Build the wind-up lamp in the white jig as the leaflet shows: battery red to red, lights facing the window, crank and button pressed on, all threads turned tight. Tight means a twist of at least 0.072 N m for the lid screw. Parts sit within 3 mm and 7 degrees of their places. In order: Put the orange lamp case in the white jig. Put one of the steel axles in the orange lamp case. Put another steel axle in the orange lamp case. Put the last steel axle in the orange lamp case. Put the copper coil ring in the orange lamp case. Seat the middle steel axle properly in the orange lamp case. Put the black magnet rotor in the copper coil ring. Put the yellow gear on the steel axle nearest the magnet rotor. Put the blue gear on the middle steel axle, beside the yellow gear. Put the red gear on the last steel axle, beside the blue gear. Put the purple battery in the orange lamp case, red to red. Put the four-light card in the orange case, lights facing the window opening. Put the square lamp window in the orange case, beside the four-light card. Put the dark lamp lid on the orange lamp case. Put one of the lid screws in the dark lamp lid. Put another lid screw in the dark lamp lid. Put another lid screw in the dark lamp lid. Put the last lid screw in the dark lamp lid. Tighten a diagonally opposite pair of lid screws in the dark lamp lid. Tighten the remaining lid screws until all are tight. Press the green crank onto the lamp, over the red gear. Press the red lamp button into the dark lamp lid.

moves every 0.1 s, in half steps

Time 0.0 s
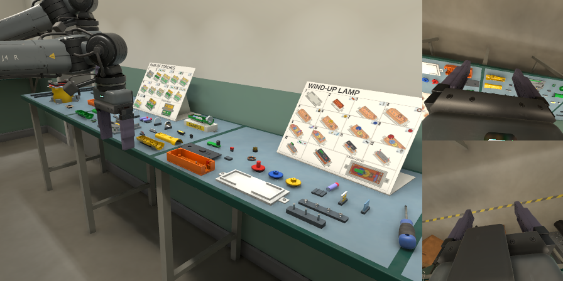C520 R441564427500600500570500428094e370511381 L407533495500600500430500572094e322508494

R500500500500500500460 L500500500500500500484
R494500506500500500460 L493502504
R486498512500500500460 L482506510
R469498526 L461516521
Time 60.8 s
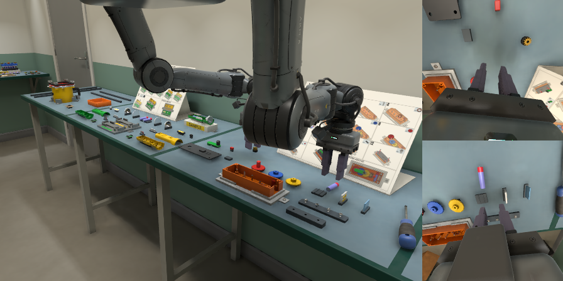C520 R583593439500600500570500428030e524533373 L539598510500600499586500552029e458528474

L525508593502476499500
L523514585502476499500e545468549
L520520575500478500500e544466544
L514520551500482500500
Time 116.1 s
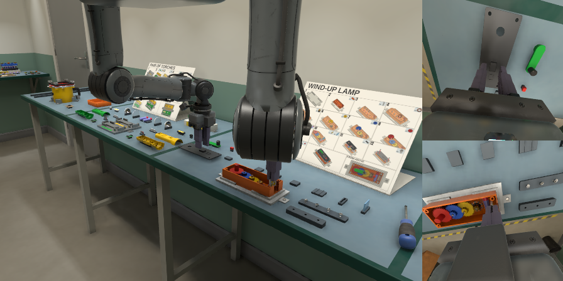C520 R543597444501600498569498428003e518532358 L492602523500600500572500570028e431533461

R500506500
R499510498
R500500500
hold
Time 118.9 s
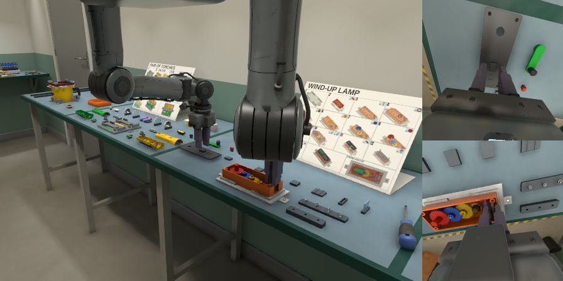C520 R543600443501600498569498428013e518532358 L492602523500600500572500570028e431533461

hold
hold
hold
R510490497500500500511
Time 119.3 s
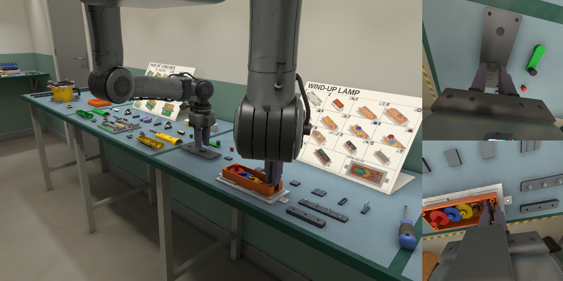C520 R543600443501600498569498428019e518532358 L492602523500600500572500570028e431533461

R523482492
R546484484
R565488476
R578492471
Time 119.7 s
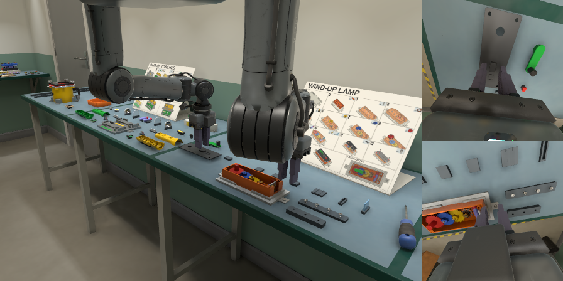C520 R554596439501600498569498428024e516532358 L492602523500600500572500570028e431533461

R582496471
R584498470502498499500
R586500469
R586502469500500500500
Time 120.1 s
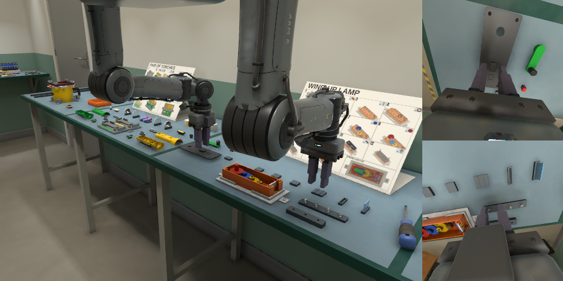C520 R574596433501600499570499429024e516533363 L492602523500600500572500570028e431533461

R584504470
R584506470500500500500
R583508469
R578508471500500500500
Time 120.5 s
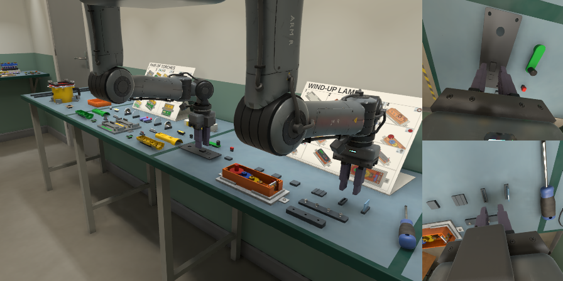C520 R590598427500600499570499429024e521533369 L492602523500600500572500570028e431533461

R566508475
R543510483502500499500
R525510491
R510506497500500500500
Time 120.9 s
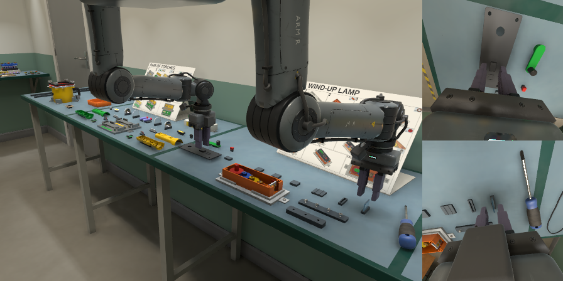C520 R601600423500600500570500429024e527533372 L492602523500600500572500570028e431533461

hold
hold
hold
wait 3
R499510498
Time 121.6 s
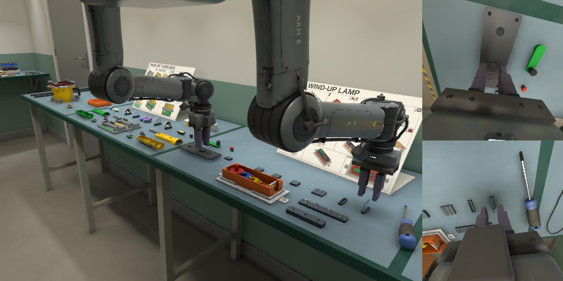C520 R601600423500600500570500429024e527533372 L492602523500600500572500570028e431533461

R499520498
R499522498
R500516500
R500508500
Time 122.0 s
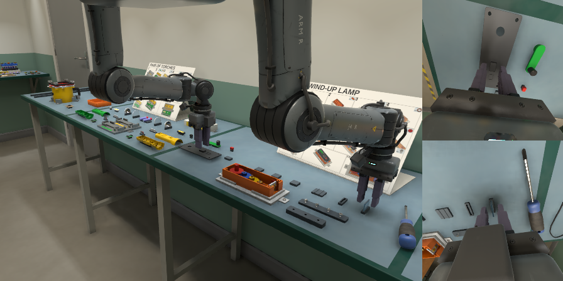C520 R601604422500600500570500429024e528533372 L492602523500600500572500570028e431533461

hold
hold
R498500501500500500476
hold
hold
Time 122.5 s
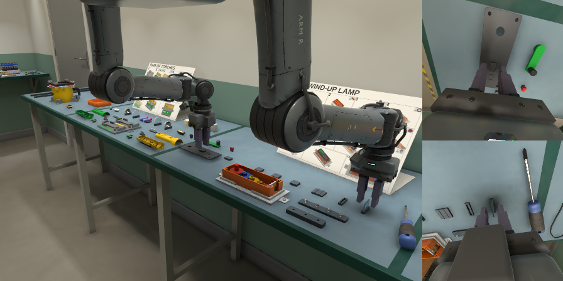C520 R601604422500600500570500429024e528533372 L492602523500600500572500570028e431533461

hold
hold
hold
hold
